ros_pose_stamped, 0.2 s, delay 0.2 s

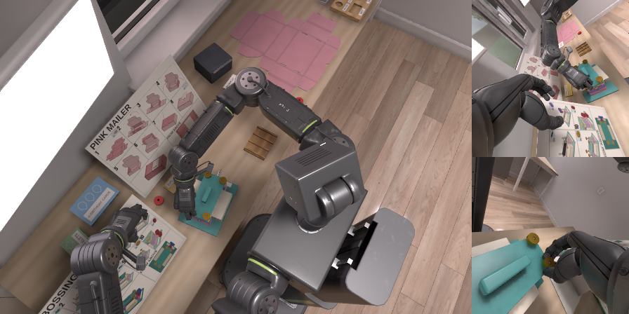R 363 80 112, -3 4 -100, -53 84 5, 14, tips 8 26 103, 22 50 105, 7 56 106, -8 36 47, -18 35 43. L 401 221 323, 0 0 -100, -38 92 0, 40, tips 12 -13 104, 20 -66 105, 6 -66 105, -8 -34 55, -18 -33 50. Base. Camera 123 236 1178, 19 -34 -92, -85 -53 2
right_pose: {position: {x: 0.3626, y: 0.0795, z: 0.1125}, orientation: {x: 0.278, y: -0.960, z: -0.026, w: 0.010}}
right_gripper: {position: 0.0140}
right_thumb: {thumb_x: 0.0080, thumb_y: 0.0264, thumb_z: 0.1034}
right_index: {index_x: 0.0216, index_y: 0.0495, index_z: 0.1048}
right_middle: {middle_x: 0.0065, middle_y: 0.0564, middle_z: 0.1059}
right_ring: {ring_x: -0.0085, ring_y: 0.0362, ring_z: 0.0469}
right_little: {little_x: -0.0182, little_y: 0.0348, little_z: 0.0428}
left_pose: {position: {x: 0.4010, y: 0.2215, z: 0.3235}, orientation: {x: -0.194, y: 0.981, z: -0.002, w: 0.000}}
left_gripper: {position: 0.0400}
left_thumb: {thumb_x: 0.0124, thumb_y: -0.0132, thumb_z: 0.1042}
left_index: {index_x: 0.0203, index_y: -0.0658, index_z: 0.1052}
left_middle: {middle_x: 0.0055, middle_y: -0.0658, middle_z: 0.1051}
left_ring: {ring_x: -0.0082, ring_y: -0.0339, ring_z: 0.0553}
left_little: {little_x: -0.0178, little_y: -0.0327, little_z: 0.0501}
base: {forward: 0.0000, left: 0.0000, turn_left: 0.000}

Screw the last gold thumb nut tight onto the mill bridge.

right_pose: {position: {x: 0.3626, y: 0.0796, z: 0.1129}, orientation: {x: 0.229, y: -0.973, z: -0.028, w: 0.009}}
right_gripper: {position: 0.0003}
right_thumb: {thumb_x: 0.0247, thumb_y: 0.0611, thumb_z: 0.0835}
right_index: {index_x: 0.0165, index_y: 0.0304, index_z: 0.0952}
right_middle: {middle_x: 0.0041, middle_y: 0.0336, middle_z: 0.0946}
right_ring: {ring_x: -0.0086, ring_y: 0.0361, ring_z: 0.0466}
right_little: {little_x: -0.0179, little_y: 0.0348, little_z: 0.0428}
left_pose: {position: {x: 0.4012, y: 0.2216, z: 0.3234}, orientation: {x: -0.194, y: 0.981, z: -0.002, w: 0.000}}
left_gripper: {position: 0.0397}
left_thumb: {thumb_x: 0.0128, thumb_y: -0.0125, thumb_z: 0.1042}
left_index: {index_x: 0.0203, index_y: -0.0659, index_z: 0.1052}
left_middle: {middle_x: 0.0055, middle_y: -0.0659, middle_z: 0.1051}
left_ring: {ring_x: -0.0082, ring_y: -0.0340, ring_z: 0.0551}
left_little: {little_x: -0.0176, little_y: -0.0327, little_z: 0.0503}
